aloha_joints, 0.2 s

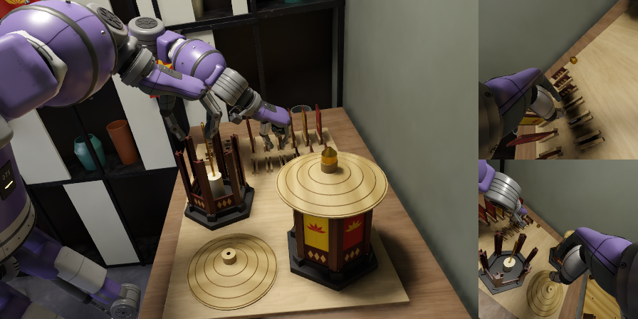R joints 130 31 -94 121 -112 81 -97, 461 -10 284, 0 0 -100, 99 17 0, 34, tips 15 22 124, 21 72 125, 4 71 125, -12 72 122. L joints 110 41 -109 85 49 -57 64, 622 240 83, -2 20 -98, -100 -7 1, 9, tips 15 -30 124, 16 -64 126, 6 -44 74, -10 -40 66. Torso joints 458. Base. Camera 588 -561 564, -8 84 -54, 99 0 -15
[1.921, 0.710, -1.910, 1.477, 0.853, -1.000, 1.118, 0.09, 0.015, -0.030, 0.124, 0.016, -0.064, 0.126, 0.006, -0.044, 0.074, -0.010, -0.040, 0.066, 2.266, 0.544, -1.634, 2.111, -1.951, 1.419, -1.695, 0.36, 0.015, 0.022, 0.124, 0.021, 0.072, 0.125, 0.004, 0.071, 0.125, -0.012, 0.072, 0.122, 0.458, 0.000, 0.000, 0.000]

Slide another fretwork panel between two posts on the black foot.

[1.888, 0.572, -1.921, 1.235, 0.883, -0.937, 0.979, 0.09, 0.015, -0.030, 0.124, 0.016, -0.064, 0.126, 0.006, -0.044, 0.074, -0.010, -0.040, 0.065, 2.265, 0.544, -1.634, 2.111, -1.950, 1.418, -1.694, 0.36, 0.015, 0.022, 0.124, 0.021, 0.072, 0.125, 0.004, 0.072, 0.125, -0.012, 0.072, 0.122, 0.459, 0.000, 0.000, 0.000]
